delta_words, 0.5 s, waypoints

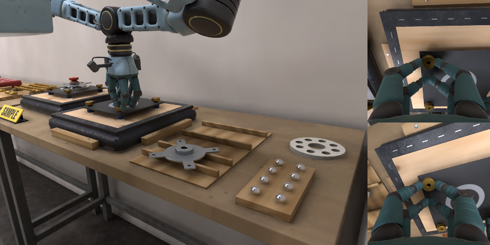R -167 168 723, 0 100 1, -62 0 78, 18, tips 18 -17 130, 19 17 130, -19 6 127, -19 -5 127. L -220 169 899, 0 100 0, 78 0 -63, 18, tips 19 16 130, 19 -18 131, -19 -5 126, -19 5 126. Base. Camera 255, -1 30 95, 100 3 0

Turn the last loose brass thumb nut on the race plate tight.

R right 1 down 1 near 21 cw 67 close 15t500520492i500471486m500484491r500516491 L left 6 away 21 cw 71 close 15t500480491i500530484m500516491r500484491 B500500500
